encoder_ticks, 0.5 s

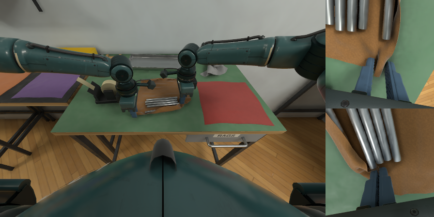R joints 99 24 -108 91 99 -76 -29, 481 -88 839, -1 -1 -100, 100 6 -1, 2. L joints 104 34 -114 110 95 -71 -14, 416 121 833, 1 0 -100, -100 -4 -1, 19. Torso joints 304. Base. Head 0 50. Camera 106 0 1228, 64 0 -77, 0 -100 0
3174,2325,818,3079,3171,1180,1713,2,3228,2437,755,3305,3125,1238,1887,19,304,0,0,2048,2049,2616

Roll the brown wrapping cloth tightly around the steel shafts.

3174,2325,818,3079,3171,1180,1712,0,3223,2432,756,3288,3128,1237,1875,5,304,0,0,2048,2050,2616
